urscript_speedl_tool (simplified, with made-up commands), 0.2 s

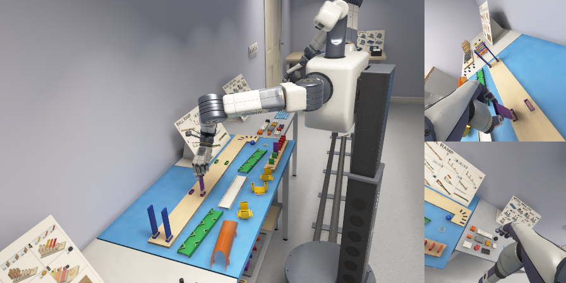R 441 509 1810, 0 100 0, -81 0 58, 96, tips 15 -12 123, 21 106 124, 4 106 125, -13 107 122, -28 104 102. L -120 726 1209, 0 100 0, 40 0 91, 12, tips 15 -28 124, 15 -66 125, 6 -45 63, -10 -42 56, -22 -41 51. Base. Camera 842, -4 42 91, 100 9 0

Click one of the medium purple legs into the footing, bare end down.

right: speedl(in_tool([0.000, 0.000, 0.000, 0.00, 0.00, 0.00]), a=5)
right: rq_move(0)
right: set_thumb([0.000, 0.000, 0.000])
right: set_index([0.000, 0.000, 0.000])
right: set_middle([0.000, 0.000, 0.000])
right: set_ring([0.000, 0.000, 0.000])
right: set_little([0.000, 0.000, 0.000])
left: speedl(in_tool([-0.004, 0.004, 0.010, 0.09, 0.03, 0.00]), a=5)
left: rq_move(255)
left: set_thumb([0.000, 0.000, 0.000])
left: set_index([0.000, 0.000, 0.000])
left: set_middle([0.000, 0.000, 0.000])
left: set_ring([0.000, 0.000, 0.000])
left: set_little([0.000, 0.000, 0.000])
set_base([0.000, 0.000, 0.00])
